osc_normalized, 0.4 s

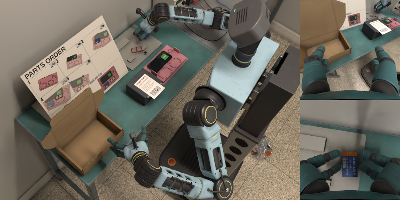R 581 -151 20, 48 3 -87, 7 -100 0, 39, tips 19 -27 112, 19 28 112, -19 28 112, -19 -28 112. L 252 404 152, 68 -47 -56, -56 -83 2, 112, tips 19 66 131, 19 -66 131, -19 -66 131, -19 66 131. Base. Camera -27 799 1247, 24 -45 -86, -83 -56 6

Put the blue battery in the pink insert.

[0.002, -0.001, -0.004, 0.000, 0.000, 0.000, 0.61, 0.000, 0.057, -0.021, 0.000, -0.054, -0.021, 0.000, -0.060, -0.021, 0.000, 0.056, -0.021, 0.000, 0.000, 0.000, 0.000, 0.000, 0.000, -1.00, 0.000, 0.000, 0.000, 0.000, 0.000, 0.000, 0.000, 0.000, 0.000, 0.000, 0.000, 0.000, 0.000, 0.000, 0.000]
